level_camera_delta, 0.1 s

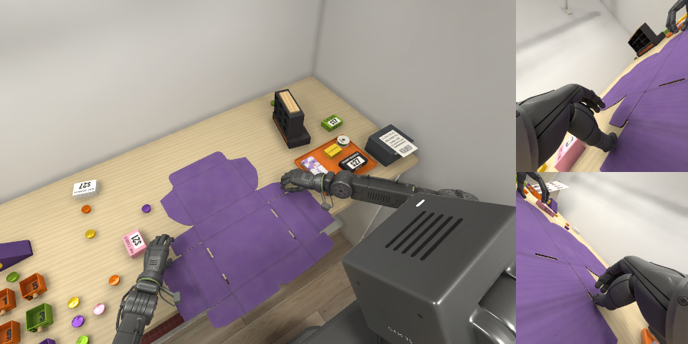R 84 848 589, -50 84 20, -78 -54 31, 9, tips 11 29 104, 17 51 106, 3 51 105, -10 51 102, -23 53 92. L -277 838 360, 1 82 58, -2 58 -82, 47, tips 12 -10 103, 18 -70 105, 3 -70 105, -10 -70 102, -23 -72 92. Base. Camera 865, -1 79 62, 100 2 0

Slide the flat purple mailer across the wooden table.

R501503500500499500517t505483502i500500500m500500500r500500500l500501500 L501502501500500500512t503512499i500500500m500500499r500500500l500500500 B500500500
